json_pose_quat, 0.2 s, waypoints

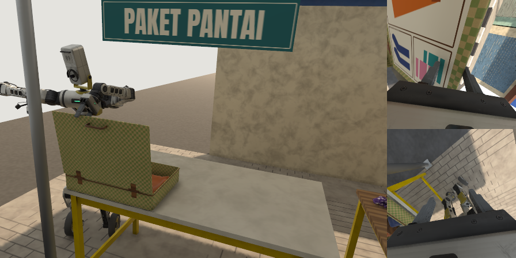R 265 -243 263, 0 0 -100, -66 -75 0, 81. L 702 232 444, 72 -26 -64, 60 -21 77, 55. Base. Camera 2010 752 808, -96 3 -28, 1 100 6
{"right": {"position": [0.265, -0.243, 0.263], "rotation": [0.001, 0.936, -0.352, 0.001], "gripper": 0.081}, "left": {"position": [0.702, 0.232, 0.444], "rotation": [0.347, 0.739, 0.523, 0.244], "gripper": 0.055}, "base": [0.000, 0.000, 0.000]}

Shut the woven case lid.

{"right": {"position": [0.265, -0.243, 0.262]}, "left": {"position": [0.696, 0.234, 0.445], "gripper": 0.052}}
